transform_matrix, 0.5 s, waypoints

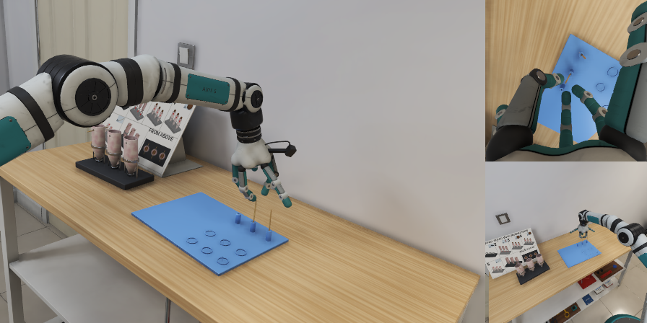R 754 -349 940, 15 -20 -97, -57 78 -25, 22, tips 0 -19 146, 113 -37 129, 11 15 146, -11 15 147, -113 -36 129. Base. Camera -206 -564 1372, 91 25 -34, 30 -95 11
matrix: -0.809 -0.569 0.148 0.754 -0.588 0.783 -0.201 -0.349 -0.002 -0.250 -0.968 0.940; gripper: 0.022; thumb: 0.000 -0.019 0.146; index: 0.113 -0.037 0.129; middle: 0.011 0.015 0.146; ring: -0.011 0.015 0.147; little: -0.113 -0.036 0.129
base: 0.000 0.000 0.000

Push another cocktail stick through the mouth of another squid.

matrix: -0.809 -0.569 0.148 0.753 -0.588 0.783 -0.202 -0.347 -0.001 -0.250 -0.968 0.940; index: 0.112 -0.037 0.130; ring: -0.011 0.016 0.147; little: -0.112 -0.037 0.129
